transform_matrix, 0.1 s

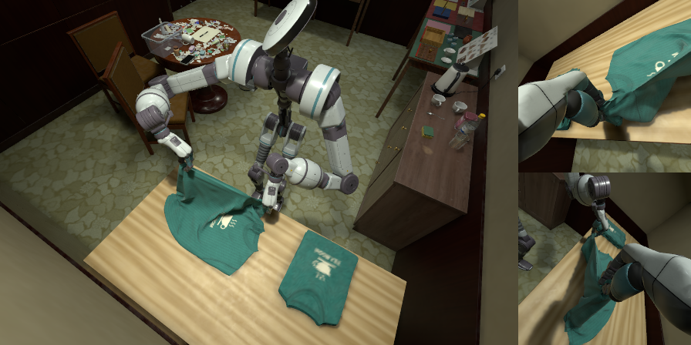R 563 -219 1101, 10 -1 -99, 1 100 -1, 0, tips 15 58 150, 30 71 156, 5 76 157. L 463 184 915, -9 0 -100, -92 -38 8, 0, tips 13 -58 151, 32 -63 155, 12 -72 159. Base. Camera 985 370 2012, -51 -24 -83, -49 87 5
right matrix: -0.995 0.013 0.100 0.563 0.012 1.000 -0.014 -0.219 -0.100 -0.013 -0.995 1.101; gripper: 0.000; thumb: 0.015 0.058 0.150; index: 0.030 0.071 0.156; middle: 0.005 0.076 0.157
left matrix: 0.378 -0.921 -0.091 0.463 -0.925 -0.380 0.000 0.184 -0.035 0.084 -0.996 0.915; gripper: 0.000; thumb: 0.013 -0.058 0.151; index: 0.032 -0.063 0.155; middle: 0.012 -0.072 0.159
base: 0.000 0.000 0.000

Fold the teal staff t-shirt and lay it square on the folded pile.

right matrix: -0.995 0.015 0.104 0.561 0.013 1.000 -0.014 -0.222 -0.104 -0.013 -0.995 1.103; thumb: 0.026 0.085 0.135; index: 0.029 0.041 0.142; middle: 0.007 0.055 0.147
left matrix: 0.395 -0.916 -0.072 0.465 -0.918 -0.397 0.015 0.173 -0.042 0.061 -0.997 0.913; thumb: 0.026 -0.090 0.134; index: 0.028 -0.038 0.142; middle: 0.007 -0.049 0.146
